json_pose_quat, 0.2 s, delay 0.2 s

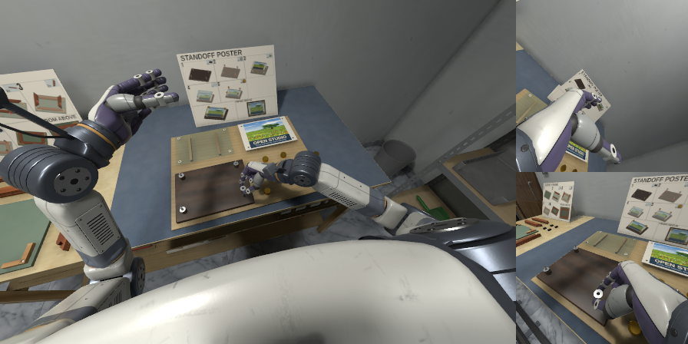R 396 -45 82, -16 59 -79, 97 25 -1, 6, tips 16 31 124, 16 59 125, 7 45 63, -10 43 56, -22 41 51. L 485 75 398, 32 -95 7, -94 -31 10, 96, tips 15 12 123, 21 -106 124, 4 -106 125, -13 -107 122, -28 -104 102. Base. Head -15 56. Camera 118 -18 585, 54 -14 -83, -26 -97 0
{"right": {"position": [0.396, -0.045, 0.082], "rotation": [0.258, -0.581, -0.747, -0.197], "gripper": 0.006, "thumb": [0.016, 0.031, 0.124], "index": [0.016, 0.059, 0.125], "middle": [0.007, 0.045, 0.063], "ring": [-0.010, 0.043, 0.056], "little": [-0.022, 0.041, 0.051]}, "left": {"position": [0.485, 0.075, 0.398], "rotation": [0.456, 0.575, -0.369, 0.570], "gripper": 0.096, "thumb": [0.015, 0.012, 0.123], "index": [0.021, -0.106, 0.124], "middle": [0.004, -0.106, 0.125], "ring": [-0.013, -0.107, 0.122], "little": [-0.028, -0.104, 0.102]}, "base": [0.000, 0.000, 0.000], "head": [-0.262, 0.979]}

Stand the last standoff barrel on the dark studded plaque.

{"right": {"position": [0.396, -0.046, 0.065], "gripper": 0.000, "thumb": [0.018, 0.043, 0.121], "index": [0.018, 0.049, 0.122], "middle": [0.007, 0.045, 0.062], "ring": [-0.010, 0.044, 0.056], "little": [-0.021, 0.041, 0.051]}}
